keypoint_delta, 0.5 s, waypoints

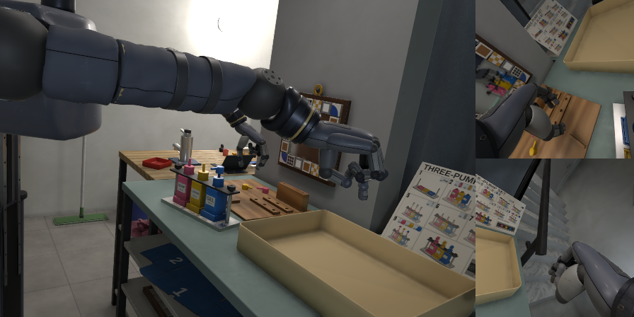R 214 159 566, 43 90 0, 90 -43 -3, 0, tips 21 44 80, 18 47 124, 6 44 75, -10 40 66, -22 39 60. L 77 292 1224, -1 100 0, -100 -1 8, 40, tips 15 -20 125, 24 -74 125, 6 -74 125, -10 -40 66, -21 -39 60. Base. Camera 456, 3 22 97, 99 -12 0

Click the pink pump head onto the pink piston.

R500500499t500500500i500501501m500500500r500500500l500499500 L550554618511501469489501533i500500500m500500500r500500500l500500500
